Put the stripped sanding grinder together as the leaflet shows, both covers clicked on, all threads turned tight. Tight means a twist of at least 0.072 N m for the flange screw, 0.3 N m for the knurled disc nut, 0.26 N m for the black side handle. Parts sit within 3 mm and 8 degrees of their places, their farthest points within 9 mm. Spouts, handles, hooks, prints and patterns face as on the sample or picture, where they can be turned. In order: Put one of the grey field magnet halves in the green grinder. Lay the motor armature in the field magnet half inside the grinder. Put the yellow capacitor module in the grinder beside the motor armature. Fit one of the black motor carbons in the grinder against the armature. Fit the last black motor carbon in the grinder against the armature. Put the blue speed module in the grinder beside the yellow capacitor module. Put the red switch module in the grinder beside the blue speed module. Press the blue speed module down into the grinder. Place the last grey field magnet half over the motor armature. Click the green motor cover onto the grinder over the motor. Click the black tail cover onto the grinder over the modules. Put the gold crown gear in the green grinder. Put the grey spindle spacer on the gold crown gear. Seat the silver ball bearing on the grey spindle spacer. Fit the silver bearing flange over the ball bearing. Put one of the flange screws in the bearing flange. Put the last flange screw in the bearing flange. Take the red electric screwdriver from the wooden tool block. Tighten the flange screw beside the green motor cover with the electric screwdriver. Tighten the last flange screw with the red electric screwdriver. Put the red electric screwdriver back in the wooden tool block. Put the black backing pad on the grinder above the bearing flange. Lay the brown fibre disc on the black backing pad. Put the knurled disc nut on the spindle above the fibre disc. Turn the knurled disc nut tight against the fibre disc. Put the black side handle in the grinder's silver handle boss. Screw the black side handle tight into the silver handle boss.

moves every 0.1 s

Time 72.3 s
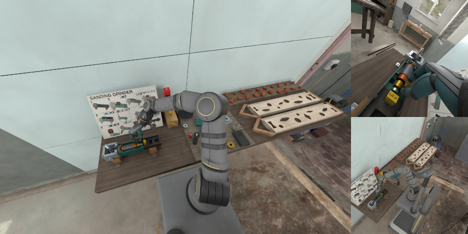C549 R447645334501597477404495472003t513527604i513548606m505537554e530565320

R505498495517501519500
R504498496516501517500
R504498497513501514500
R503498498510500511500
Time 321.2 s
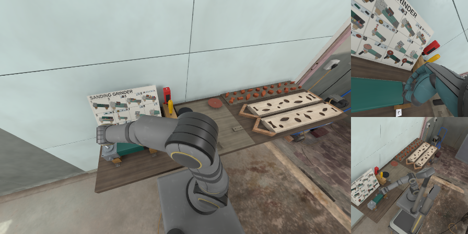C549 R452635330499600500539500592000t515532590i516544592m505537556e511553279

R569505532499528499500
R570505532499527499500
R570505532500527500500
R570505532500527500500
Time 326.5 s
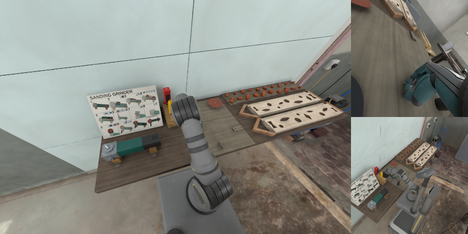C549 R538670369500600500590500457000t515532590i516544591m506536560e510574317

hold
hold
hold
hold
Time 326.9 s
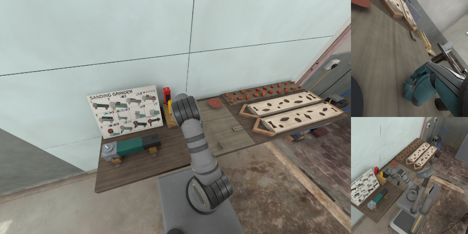C549 R538670369500600500590500457000t515532590i516544592m506536560e510574317

hold
Rt500500501
Rt500500501i500499500
Rt500499500i500501500
Rt500498500i500502500
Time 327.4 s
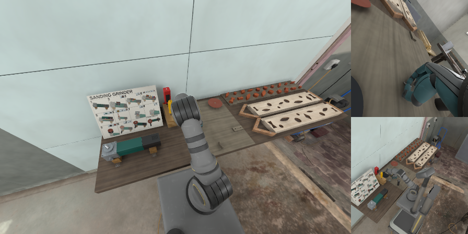C549 R538669369500600500590500457000t515531590i516544592m506536560e510574317

Rt500497500i500503500
Rt500497500i499503500
Rt500494500i499508500m500500501
Rt500494501i499509500
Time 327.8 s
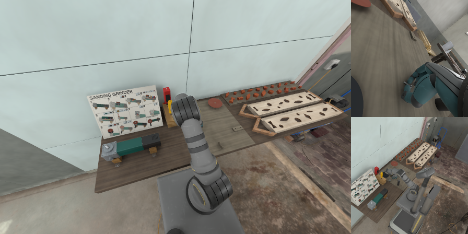C549 R538670369500600500590500457002t514528590i515548592m506536560e510574317

Rt500496500m500500502
hold
hold
hold
R500490500t500501500i500499500
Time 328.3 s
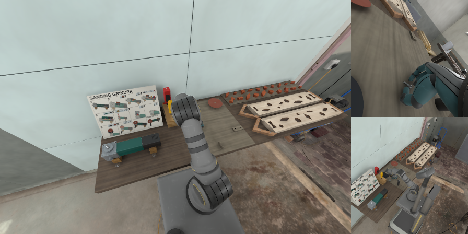C549 R538670369500600500590500457009t514524590i515555592m506536562e510574317

R500483500500498500500
R500481500500491500500
R500486500499484500500
R500491501499478500500
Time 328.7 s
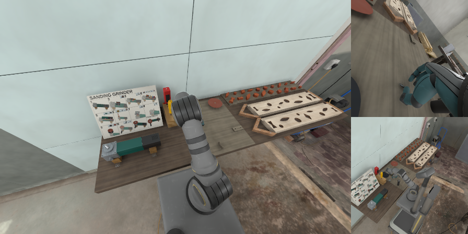C549 R538665369500600500593500463008t514525590i515554592m506536562e510570314

R500495501499475500500
R500497501499473500500
R500498501499472500500
R500498501500472500500
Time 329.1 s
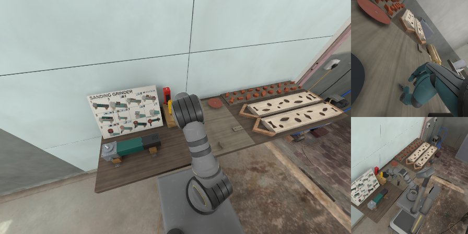C549 R538664370500600499599500489008t514525590i515554592m506536562e510567310

R501498501500472500500
R501498501500472500500
R500499501499472500500
R500499501499473500500
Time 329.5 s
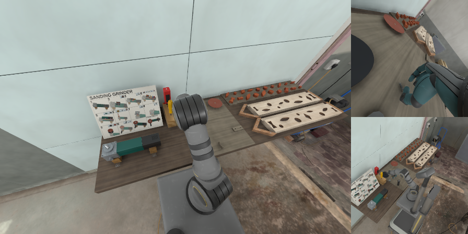C549 R538663370500600498598500519008t514525590i515554592m506536562e512563306

R500499501499473500500
R500499501499473500500
R500500500499472500500
R501500500499472500500
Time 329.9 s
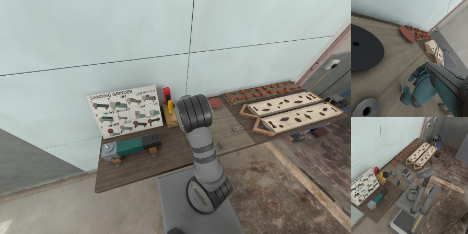C549 R538663370501600497589500546008t514525590i515554592m506536562e513560302

R501500500500472500500
R500500501500472500500
R500500501500472499500
R500500501499473499500
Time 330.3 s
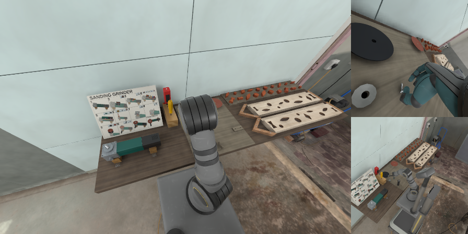C549 R538663370502600498572500570008t514525590i515554592m506536562e515558299

R500500501499473499500
R500500501499473500500
R500500501500473500500e500498496
R500500500499474500500e512496497
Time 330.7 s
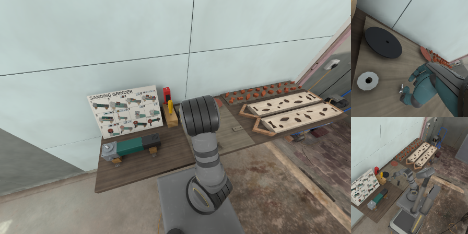C549 R538663371504600498549500587008t514525590i515554592m506536562e516557297

R501501499499476500500
R501500499499477500500
R501500501500475499500
R500499501500474499500
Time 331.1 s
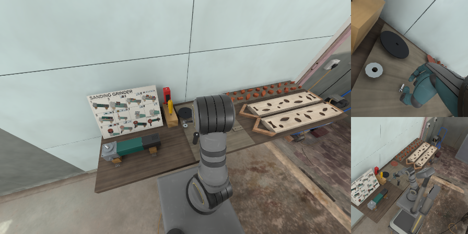C549 R538664370505600498526501596008t514525590i515554592m506536562e525555297

R500498502501473499500
R500498502500473499500
R501498502501472500500
R500498502500472500500
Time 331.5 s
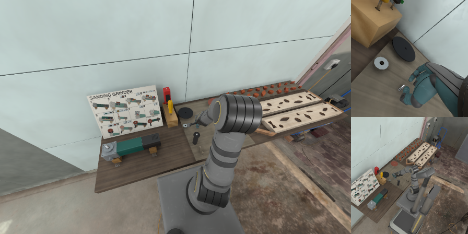C549 R538664370506600499498501600008t514525590i515554592m506536562e538555297

R501498502501472500500
R501497502501472500500
R501497502501472500500
R501498503501472500500
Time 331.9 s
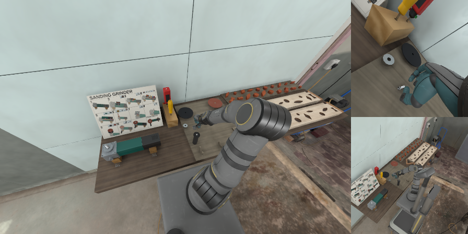C549 R538663371507600501469501595008t514525590i515554592m506536562e554558295

R501499502501472500500
R500500502501472500500
R500501501501472500500e522513502
R500502501501472500500
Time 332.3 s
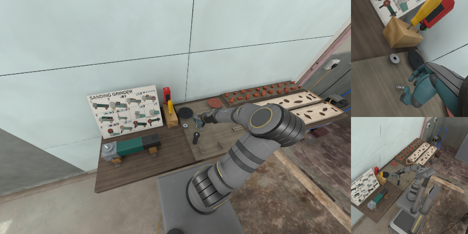C549 R538663371507600504443500582008t514525590i515554592m506536562e563562294

R501503501501472500500e509509508
R501503501500472500500
R500504501500473500500e499507514
R500504501500473500500e498507515
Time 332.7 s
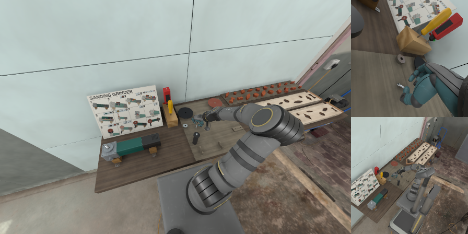C549 R537661373505600506422500563008t514525590i515554592m506536562e564561299

R500505500501475500500e496507516
R500505500501477500500e497507515
R500505500501482500500e497506512
R500503500500487500500
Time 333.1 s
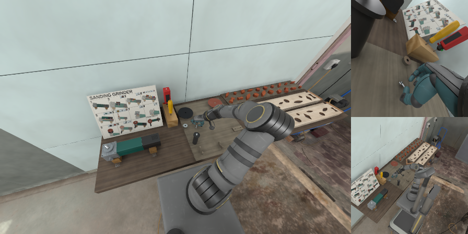C549 R538666371503600508409500541008t514525590i515554592m506536562e565567301

hold
hold
hold
R500500501500499499500
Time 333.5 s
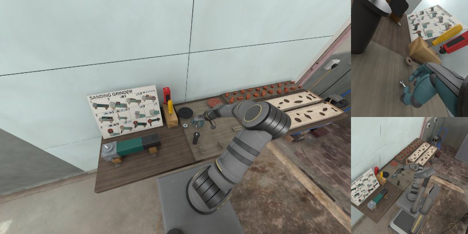C549 R538666371503600508406500535008t514525590i515554592m506536562e564568303

hold
hold
R500500500500500500500
hold
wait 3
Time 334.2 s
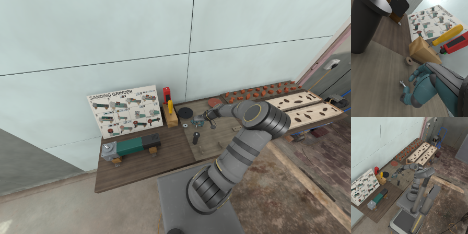C549 R538666371503600508406500535008t514525590i515554592m506536562e564568303

hold
R497504495500497500500e498499501
R495508490500495500500e497499502
R495510490500495500500e496500504
R497510493e497501505
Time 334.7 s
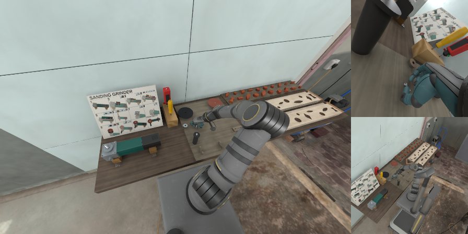C549 R537668369503600509405500531008t514525590i515554592m506536562e564568303

R499507497500498500500e498501504
hold
hold
R500501500
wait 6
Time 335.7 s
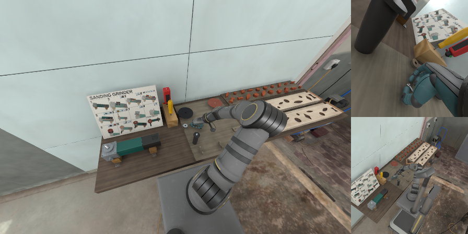C549 R535666371503600508405500531008t514525590i515554591m506536562e561564306

Rt500504500i500496501
hold
R500501500i500495500
Rt500502500i500495500
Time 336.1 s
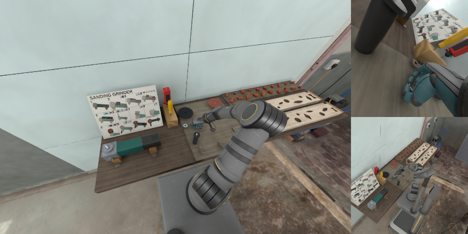C549 R535666371503600508405500531002t515528590i515550591m506536562e561564306

Ri500495500
Rt500502500
Rt500499499i500500499
Rm500500499
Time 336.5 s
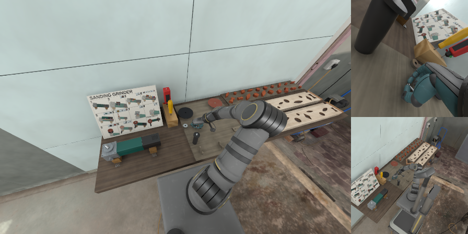C549 R535666371503600508405500531001t514528590i515548591m506536562e561564306

Rt500501499i500499500m500500498
hold
Rm500500498
R500500500
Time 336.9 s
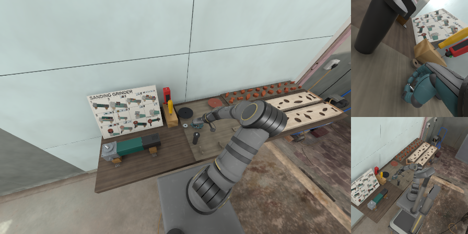C549 R535666371503600508405500531001t514529590i516547591m506536560e561564306

hold
hold
R500498500
R500496501
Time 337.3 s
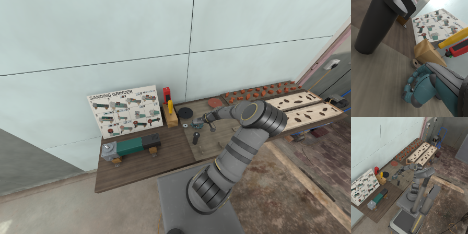C549 R535666370503600508405500531001t514529590i515547592m506536559e561564306

R500492501e492494499
R500489501i500498499e490492498
Re490493498
R500494500
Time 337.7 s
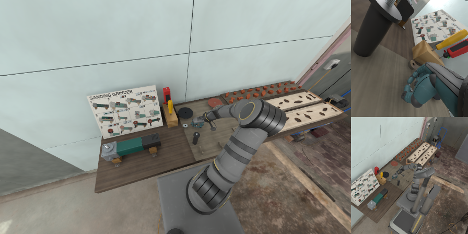C549 R535663370503600508405500531000t514529590i515547591m506536559e559562305

hold
hold
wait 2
R500498500498502501500
R500495501495504502500
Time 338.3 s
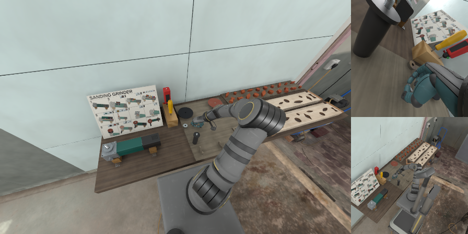C549 R537666369503600508405500530000t514529590i516547591m506536559e560565303

R500494501491508504500e490498506
R501495500487511505500
R501496500484514507500
R501497500482516508500
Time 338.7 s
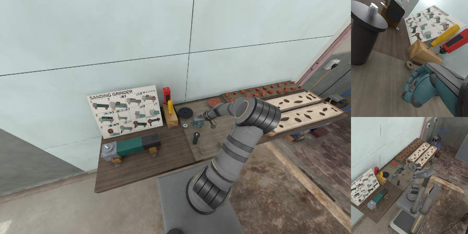C549 R537665368498600497408500539000t514529590i516547591m506536559e557565305

R501497499482516510500
R501498499482516510500
R501498499483516511500
R502498498483516512500
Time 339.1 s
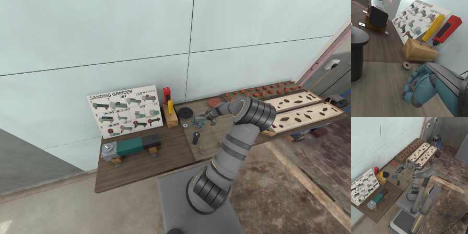C549 R537664367486597480416499554000t514529590i516547591m506536559e557567308

R502498498484516513500
R502498498484517513500
R502498498485516514500
R502498498485516514500
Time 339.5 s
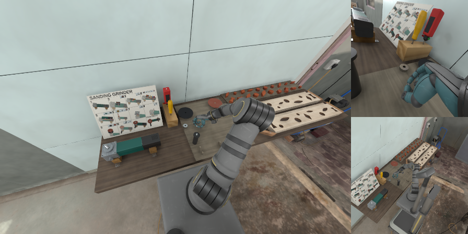C549 R536663366469589468427499568000t514529590i516547591m506536559e560570310

R503498497486516515500e515510500
R502499497487516516500
R502499496488517516500
R502499496488517517500
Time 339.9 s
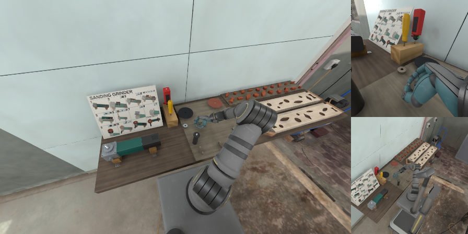C549 R535659367449578463440499580000t514529590i516547591m506536559e562569311

R502499496489516517500
R502500496489516518500
R502500496490516518500
R502499496491516518500
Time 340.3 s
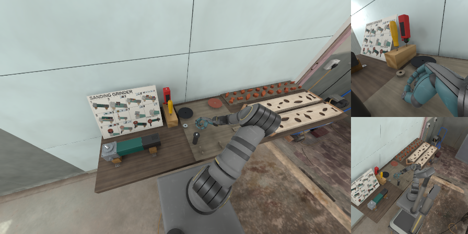C549 R535658366430562465455499589000t514529590i516547591m506536559e566572311

R502499496492515518500
R501500497493514516500
R501501498495512514500
R501502498496509510500
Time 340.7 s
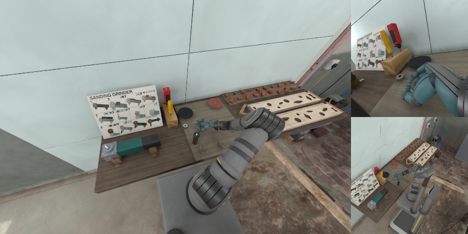C549 R535658365416546473469500595000t514529590i516547591m506536559e571575309

R501502499
R500502499499503503500
hold
hold
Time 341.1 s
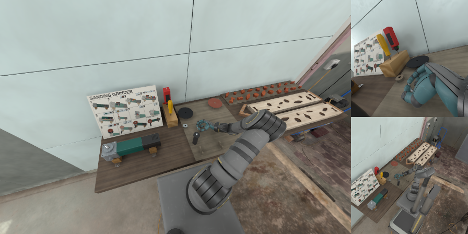C549 R535658364412541476474500596000t514529590i516547591m506536559e572577309

hold
hold
hold
R499503501500500505500e508511500
R499506501501500510500
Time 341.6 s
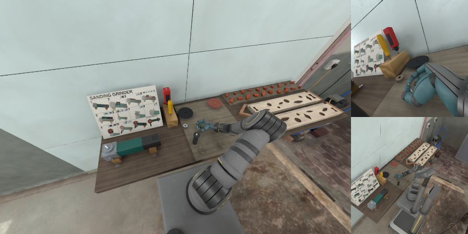C549 R535658364411539476474499597000t514529590i516547591m506536559e572577309

R499508501502501513500
R499508500502501513500i500499500
R499507501m500500501
R499505500
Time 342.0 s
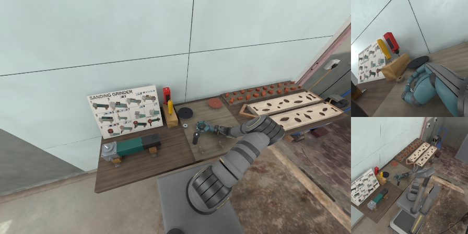C549 R535660365407529478475494597000t514529590i515547592m506536560e577585310

R500504501500500502500t500501500
R499503500
hold
hold
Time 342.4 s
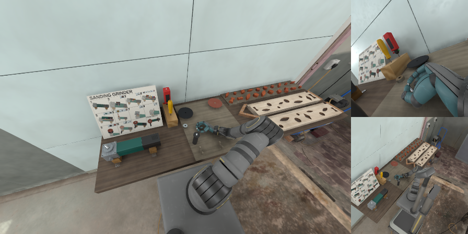C549 R534661365406528478475494597000t514529590i515547592m506536560e577586310

hold
hold
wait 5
Rt500499500i500499500
Ri500501500
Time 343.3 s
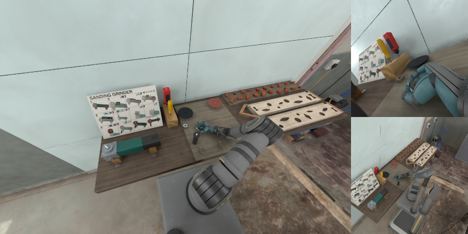C549 R534661365407528478475494597001t515528590i515547592m506536560e577586310

Rt500498500i500502500
Rt500497500i500503500
Rt500497500i500504500
Rt500496500i499507500m500500501
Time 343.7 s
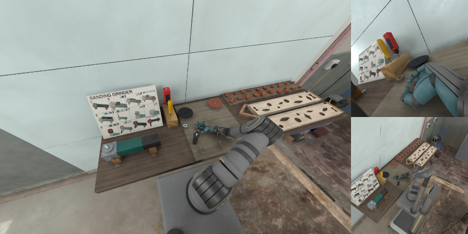C549 R534661365407528478475494597006t514525590i515550592m506536560e577586310

Rt500498500
Rm500500502
hold
hold
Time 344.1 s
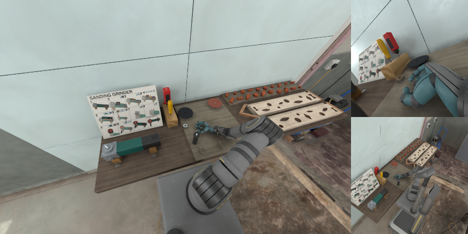C549 R534661365407528478475494597009t514524590i514555592m506536562e577586310

hold
hold
hold
hold
R499493500500500499500
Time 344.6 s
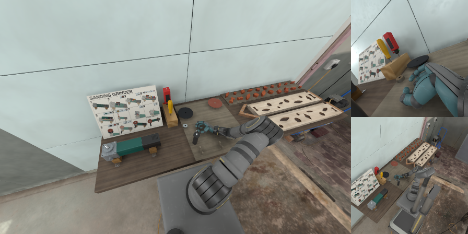C549 R534661365407528478475494597009t514524590i514556592m506536562e577586310

R499487500501500496500
R500485500502501490500
R500487499504501483500
R501491499505502478500
